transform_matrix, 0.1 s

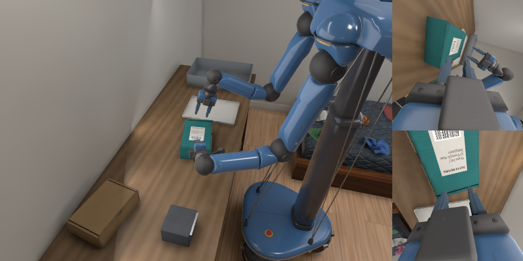R 538 -86 148, 25 3 -97, 96 10 25, 49. L 516 183 152, 28 -88 -38, 11 -36 93, 30. Base. Camera 354 1120 1004, 14 -77 -63, -98 -18 1
right matrix: -0.103 0.963 0.250 0.538 0.995 0.098 0.030 -0.086 0.004 0.252 -0.968 0.148; gripper: 0.049
left matrix: 0.954 0.111 0.279 0.516 0.300 -0.358 -0.884 0.183 0.002 0.927 -0.375 0.152; gripper: 0.030
base: 0.000 0.000 0.000

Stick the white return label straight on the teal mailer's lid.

right matrix: -0.103 0.942 0.320 0.537 0.995 0.099 0.027 -0.128 -0.006 0.322 -0.947 0.160; gripper: 0.052
left matrix: 0.954 0.111 0.279 0.516 0.301 -0.358 -0.884 0.183 0.002 0.927 -0.375 0.152
